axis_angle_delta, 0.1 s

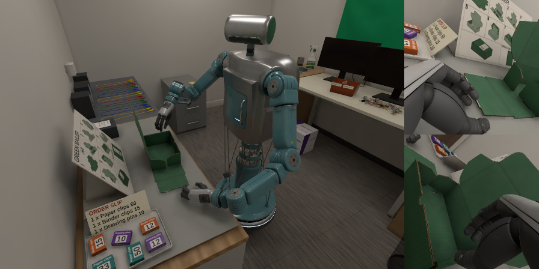R 526 -85 921, 29 3 -96, 72 65 24, 27, tips 15 26 124, 21 69 126, 4 68 125. L 513 293 836, -4 -91 -40, -100 5 0, 33, tips 15 -23 124, 21 -71 126, 4 -71 125. Base. Camera 719 895 1493, -33 -78 -54, -92 40 -1

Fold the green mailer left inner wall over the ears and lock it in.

right position: -0.5 0.6 0.0; rotation: 0.46 0.42 -0.79 8.9; gripper: 2.8; thumb: 0.0 0.0 0.0; index: 0.0 0.0 0.0; middle: 0.0 0.0 0.0
left position: 0.0 0.0 0.0; gripper: 3.3; thumb: 0.0 0.0 0.0; index: 0.0 0.0 0.0; middle: 0.0 0.1 0.0
base: 0.0 0.0 0.0
